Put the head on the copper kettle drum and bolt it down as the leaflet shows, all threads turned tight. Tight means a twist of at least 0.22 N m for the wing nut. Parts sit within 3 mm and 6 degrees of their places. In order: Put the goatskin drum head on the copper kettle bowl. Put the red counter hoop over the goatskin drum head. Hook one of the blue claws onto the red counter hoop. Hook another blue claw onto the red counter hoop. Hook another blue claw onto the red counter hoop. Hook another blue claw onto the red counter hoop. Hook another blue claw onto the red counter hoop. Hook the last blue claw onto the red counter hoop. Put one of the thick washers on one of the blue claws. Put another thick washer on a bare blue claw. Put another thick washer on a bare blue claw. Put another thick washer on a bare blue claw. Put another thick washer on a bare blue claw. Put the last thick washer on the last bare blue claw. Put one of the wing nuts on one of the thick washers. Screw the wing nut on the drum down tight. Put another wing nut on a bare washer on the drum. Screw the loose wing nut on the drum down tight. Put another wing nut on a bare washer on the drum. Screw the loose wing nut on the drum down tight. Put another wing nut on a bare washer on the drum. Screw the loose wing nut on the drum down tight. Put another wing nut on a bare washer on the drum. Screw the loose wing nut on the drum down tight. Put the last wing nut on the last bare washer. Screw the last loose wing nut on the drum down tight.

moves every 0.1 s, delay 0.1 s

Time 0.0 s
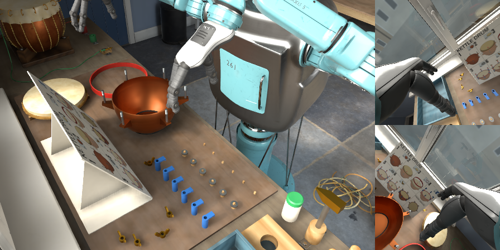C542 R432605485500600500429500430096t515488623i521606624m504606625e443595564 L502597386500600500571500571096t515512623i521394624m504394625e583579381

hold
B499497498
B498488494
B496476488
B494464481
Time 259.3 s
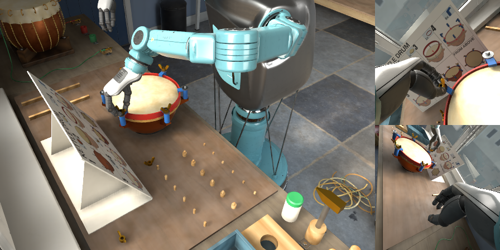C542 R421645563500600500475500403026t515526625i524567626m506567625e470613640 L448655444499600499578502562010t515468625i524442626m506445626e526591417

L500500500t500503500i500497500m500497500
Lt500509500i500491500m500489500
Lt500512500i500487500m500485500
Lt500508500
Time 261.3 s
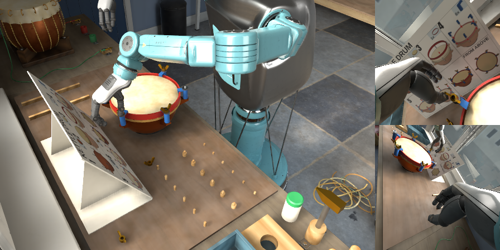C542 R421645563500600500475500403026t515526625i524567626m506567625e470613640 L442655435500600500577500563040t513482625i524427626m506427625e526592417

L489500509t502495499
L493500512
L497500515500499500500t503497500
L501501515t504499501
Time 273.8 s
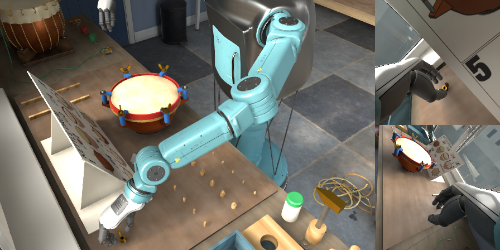C542 R421645563500600500475500403026t515526625i524567626m506567625e470614640 L457688360500600500579500561026t516473624i524432626m506432625e538617406

L500510500
L500507500e495501501
hold
L500501500
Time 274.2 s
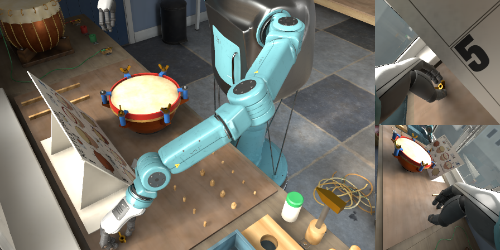C542 R421645563500600500475500403026t515526625i524567626m506567625e469614640 L457692360500600500579500561026t516473624i524433625m506432625e536620407

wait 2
Lt500497501i500505500m500505500
hold
Lt500496500i500506500
Lt500495500i500506500m500505500
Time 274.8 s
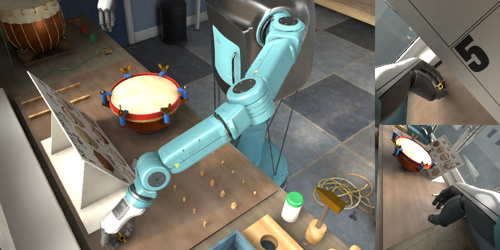C542 R421645563500600500475500403026t515526625i524567626m506567625e469614640 L457692360500600500579500561021t516472625i524437626m506436625e536619407

Lt500494500i500506500m500505500
Li500506500m500505500
Lt500494500m500505500
Lt500493499
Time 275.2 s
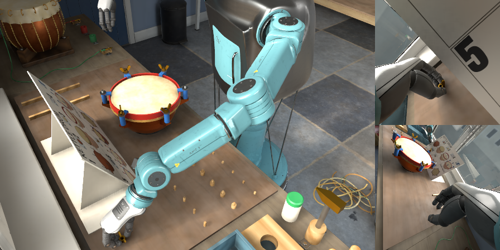C542 R421645563500600500475500403026t515526625i524567626m506567625e469614640 L457691361500600500579500561012t516469625i524443626m506441625e536619407

Lt500494498i500502499m500501499
Lt500490497i499504498m500502498
hold
Lt500491497i499504498m500505498
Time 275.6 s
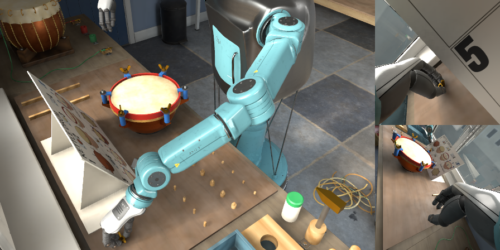C542 R421645563500600500475500403026t515526625i524567626m506567625e469614640 L457692361500600500579500561008t516466625i524445625m506442625e536619407

Li499504499
hold
hold
hold
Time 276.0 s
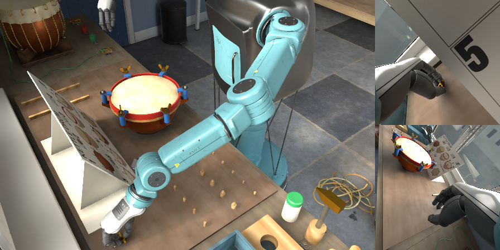C542 R421645563500600500475500403026t515526625i524567626m506567625e469614640 L457692361500600500579500561008t515466624i523445625m506442625e536619407

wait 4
L501496499
L502486498500499500500
L507472498500498500500t500493498i500502499
L513462499500496500500t500494499m500504499
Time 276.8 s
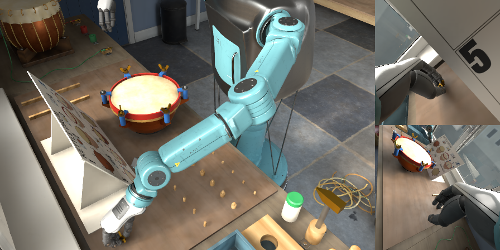C542 R421645563500600500475500403026t515526625i524567626m506567625e469614640 L457689360500600500579500562008t515466624i523445625m506442625e537618406

L518455506500494500500
L522452516500493499500
L523453529500492499500t501493498e537468494
L521459540501490500500t501492498m499504498
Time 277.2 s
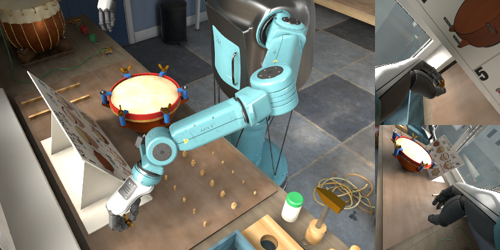C542 R421645563500600500475500403026t515526625i524567626m506567625e469614640 L464671363500600500574500568008t515467625i524445625m507442626e549606402

L516466549501489500500t501491497m499505497
L511473555500488499500i499503499
L506478559500488499500
L501482561501488499500t500492498e487483506
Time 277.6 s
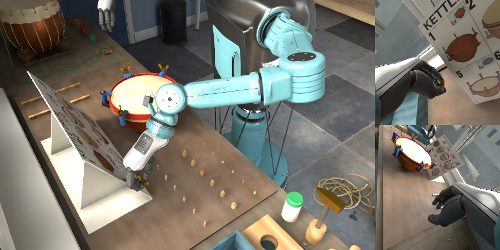C542 R421645563500600500475500403026t515526625i524567626m506567625e470613640 L472656382499600500562501578007t516466624i524445625m506442625e560597401

L496486562501487499500e476480509
L491489562501487499500e463479514
L485490562501487499500e454480519
L480491561501487499500e448481525
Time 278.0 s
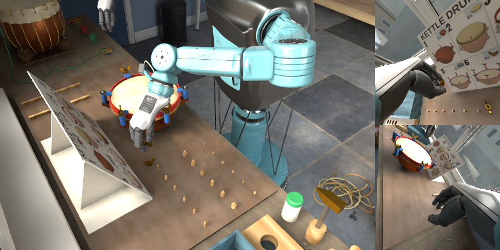C542 R421645563500600500475500403026t515526625i524567626m506567625e469614640 L471650407499600500547500588007t516466625i524445625m506442625e552590404

L475493558500487499500e446485530
L470493555500487500500e444489537
L467494554500487500500e445494542
L465494553501488500500e448499546
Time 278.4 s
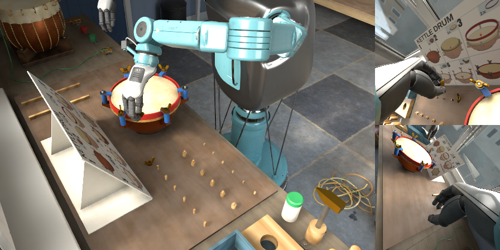C542 R421645563500600500475500403026t515526625i524567626m506567625e469614640 L462646432500600500529500596007t516466625i524445625m506442625e530583418

L462496551501489500500e452503550
L459498548500490500500e456508554
Re500500500 L459500545500492501500e461512557
L461503541500493501500e466520555
